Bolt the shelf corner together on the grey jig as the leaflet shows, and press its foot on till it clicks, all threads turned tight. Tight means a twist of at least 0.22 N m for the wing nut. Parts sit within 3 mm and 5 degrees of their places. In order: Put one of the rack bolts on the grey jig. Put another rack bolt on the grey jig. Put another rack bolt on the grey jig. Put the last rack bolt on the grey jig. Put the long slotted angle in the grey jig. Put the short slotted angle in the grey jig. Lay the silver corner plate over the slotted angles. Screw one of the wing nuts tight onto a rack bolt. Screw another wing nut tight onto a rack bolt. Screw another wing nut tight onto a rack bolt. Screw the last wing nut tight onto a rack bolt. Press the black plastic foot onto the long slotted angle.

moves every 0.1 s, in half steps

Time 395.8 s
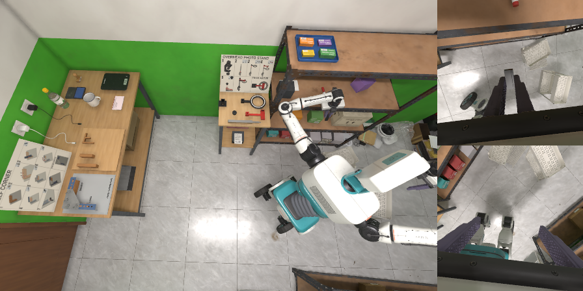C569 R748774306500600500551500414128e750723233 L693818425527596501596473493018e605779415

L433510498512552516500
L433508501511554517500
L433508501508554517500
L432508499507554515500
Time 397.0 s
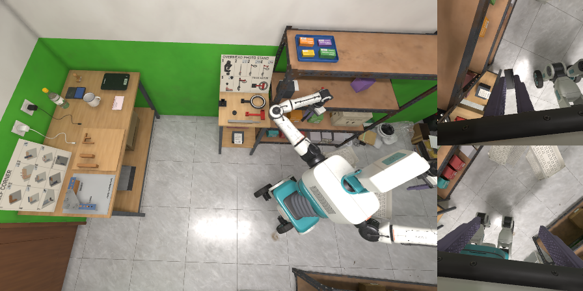C569 R748774306500600500551500414128e749723233 L658823425500600499550499414018e587772405

L500500500
L500500500503500500500
hold
L500500500500500500500
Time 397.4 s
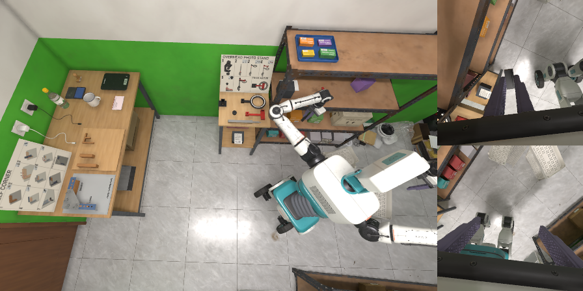C569 R748774306500600500551500414128e749723233 L658823425500600500550500414018e587772405

B499500499
B493500491
B480500477
L499498498 B465501461
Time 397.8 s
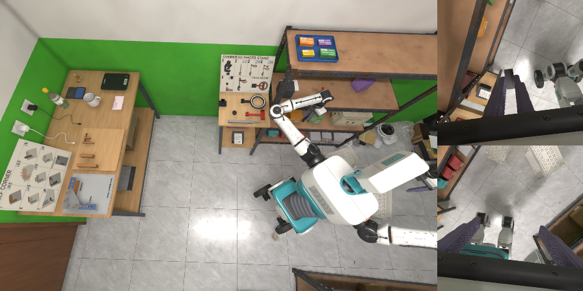C569 R746774302500600500549500413128e745723228 L660823423500600499548500412018e588772406

R496498495 L500496497 B453502448
B446503439
R499500498 B442504434
B441504434
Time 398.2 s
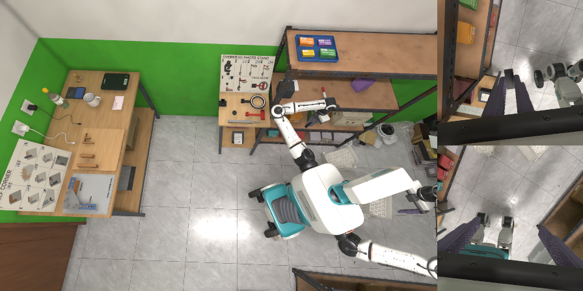C569 R727774274500600500532500405128e712723202 L664823410500600500531500405018e591773406

B444503437
B452502445
B463502457
B476501472
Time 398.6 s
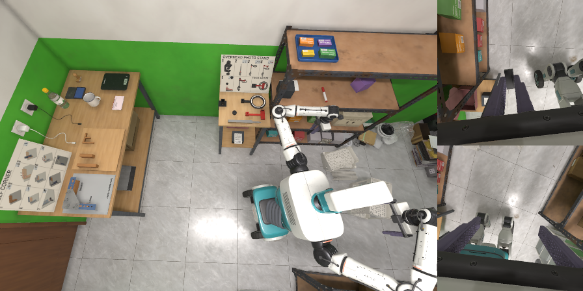C569 R704774252500600501516500401128e678723184 L665822396500600500515500401018e592772405

L501504502 B490501488
R504500502 L500502503
hold
hold
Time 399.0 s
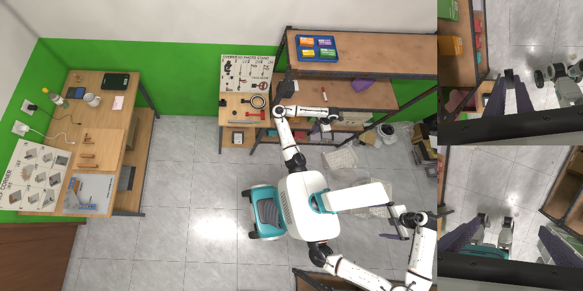C569 R702774251500600500514500401128e674723183 L665823396500600500513500401018e592772405

R497500500
hold
hold
hold
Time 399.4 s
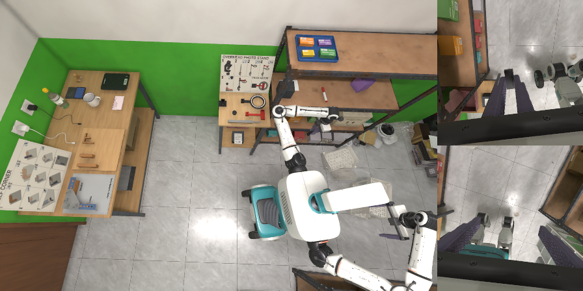C569 R701774251500600500514500401128e674723183 L665823396500600500513500401018e592772405

B497500501
B491500502
B482500504
B474500505
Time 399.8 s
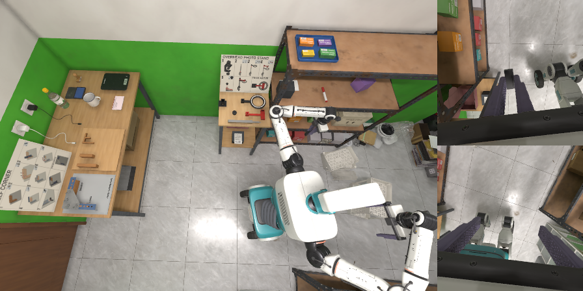C569 R697774251500600500515500401128e671723183 L659823395500600500513500401018e588772404

B467500506
B461500508
B455499509
B450499510
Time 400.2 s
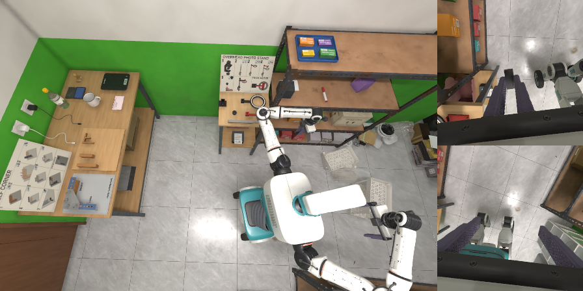C569 R679774250500600500517500401128e656723182 L638823394500600500516500401018e568772401

B445499512
B440500513
B436500513
B433499513
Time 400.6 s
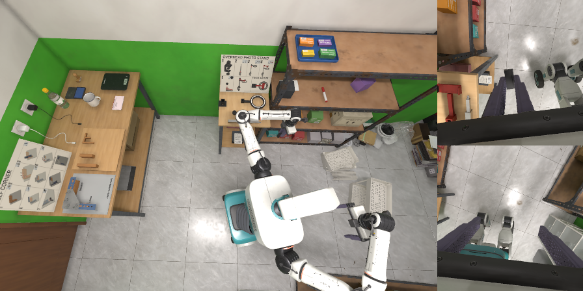C569 R653774249500600500521500402128e633723180 L606823391500600500520500402018e537772396

B431499514
B430499515
B430499515
B430499514
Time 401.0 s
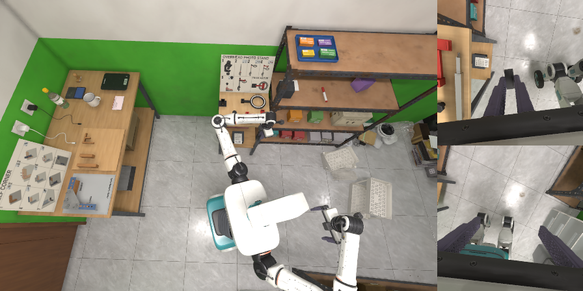C569 R623774246500600500525500403128e607723176 L570823386500600500524500403018e501772388

B431499514
B433499514
B436499513
B439499512
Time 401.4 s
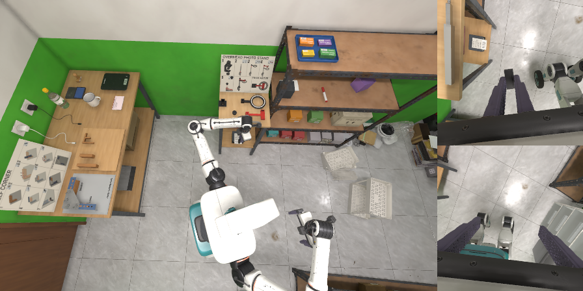C569 R595774242500600500529500404128e581723171 L536823380500600500528500404018e466772378

B443499512
B448500511
B454500510
B460500508
